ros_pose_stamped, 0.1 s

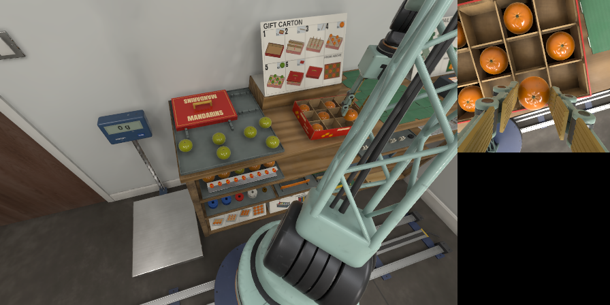R 319 -601 110, 0 0 -100, -65 -76 0, 51. Camera 44 172 640, 53 -32 -79, -52 -86 0
pose: {position: {x: 0.3195, y: -0.6009, z: 0.1102}, orientation: {x: 0.938, y: -0.347, z: 0.001, w: 0.000}}
gripper: {position: 0.0514}

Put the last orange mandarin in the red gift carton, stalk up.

pose: {position: {x: 0.3189, y: -0.6005, z: 0.0928}, orientation: {x: 0.938, y: -0.347, z: 0.001, w: 0.001}}
gripper: {position: 0.0490}
